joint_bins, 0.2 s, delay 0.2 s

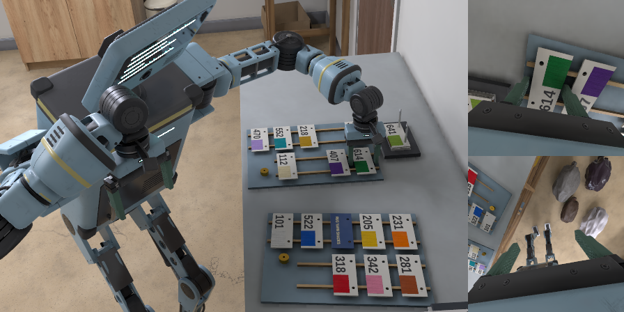R joints 141 37 -70 106 -60 115 -101, 398 -167 363, 0 0 -100, 0 -100 0, 110. L joints 93 88 -77 95 88 -78 -37, 409 579 22, 0 1 -100, -69 -72 -1, 65. Torso joints 396. Base. Camera 1186 -592 1088, -61 52 -59, 69 71 -9

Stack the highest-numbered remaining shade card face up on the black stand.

128 128 128 128 128 128 128 255 128 128 128 128 128 128 128 111 128 128 128 128
